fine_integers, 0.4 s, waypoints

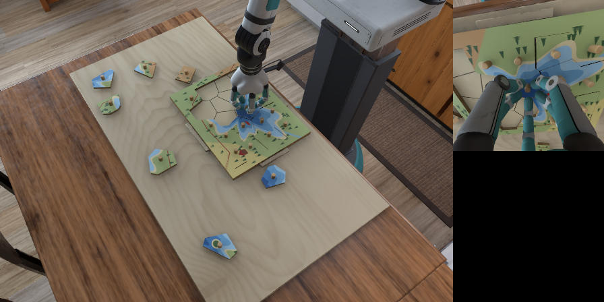R 458 64 55, 1 0 -100, 88 48 1, 25, tips 0 -21 147, 19 -6 147, 12 16 147, -12 17 147, -19 -7 147. Base. Camera 893 624 907, -28 -45 -85, -83 55 -1
45775,6438,5546,15952,26902,41,2504,0,-2056,14690,1904,-634,14665,1191,1638,14659,-1215,1681,14708,-1914,-658,14688,0,0,0

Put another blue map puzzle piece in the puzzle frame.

47956,12775,8041,21160,23011,-17,2455,0,-2030,14708,1849,-659,14656,1223,1692,14697,-1253,1741,14689,-1859,-654,14682,0,-1,-2
